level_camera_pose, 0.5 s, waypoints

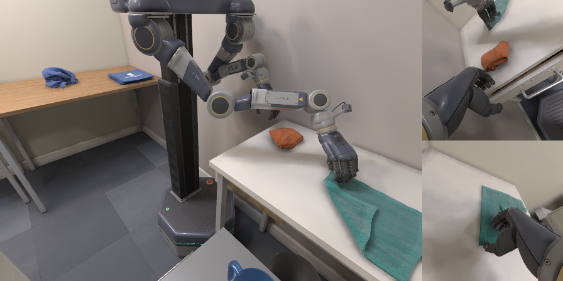R 418 430 494, 17 98 -2, 30 -7 -95, 42, tips 15 18 125, 21 75 125, 4 75 126, -13 76 122, -28 77 110. L 251 396 852, -6 100 6, -67 -8 74, 50, tips 15 -14 124, 21 -79 125, 4 -79 125, -13 -80 122, -28 -82 110. Base. Camera 1313, 1 54 84, 100 -1 0
R605608374517598498530493405042t500500500i500500500m500500500r500500500l500500500 L563599463494600506433492574050t500500500i500500500m500500500r500500500l500500500 B500500500

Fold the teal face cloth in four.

R604611374517598498529493405042t500501500m500499500l500499500
